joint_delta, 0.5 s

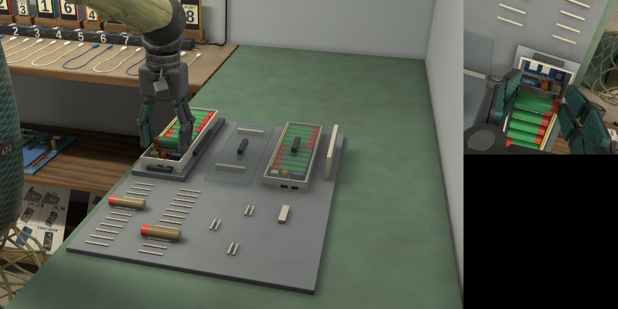R joints 134 19 65 122 -56 -64 -5, 512 76 74, 0 0 -100, -100 0 0, 64. Torso joints 458. Camera 879 -876 541, -22 87 -44, 97 25 1

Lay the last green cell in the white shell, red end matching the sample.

R497500492506492515508490
